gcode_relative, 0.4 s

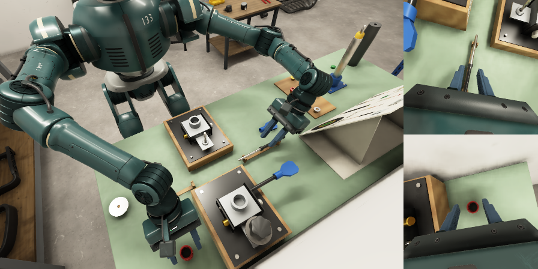R 691 -113 62, 47 -1 -88, 0 -100 1, 52. L 537 256 66, 0 -50 -87, -100 0 0, 30. Base. Camera 782 -88 606, -55 25 -80, 47 88 -5

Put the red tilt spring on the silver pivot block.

T1 G91 G1 X-0.4 Y-2.3 Z-31.6 A0.0 B0.0 C-0.5 S52.4
T2 G91 G1 X-0.3 Y0.1 Z-32.5 A0.7 B-0.1 C-0.5 S29.6
